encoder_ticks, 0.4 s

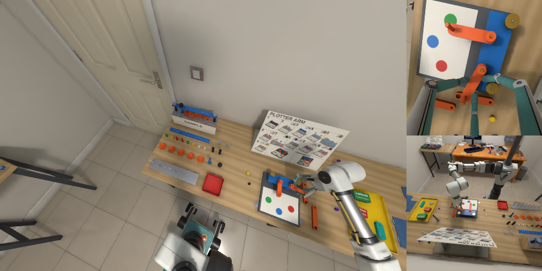R joints 117 65 -93 104 101 -102 49, 587 -392 868, -9 1 -100, 98 -15 -9, 32, tips 0 -18 201, 21 13 199, -21 14 199. Torso joints 182. Base. Camera 236 22 1682, 44 24 -87, 47 -88 -1
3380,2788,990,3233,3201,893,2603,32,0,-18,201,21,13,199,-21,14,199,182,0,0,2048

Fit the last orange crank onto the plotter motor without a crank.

3380,2788,991,3232,3200,892,2603,38,0,-21,201,24,13,199,-24,13,199,182,0,0,2048
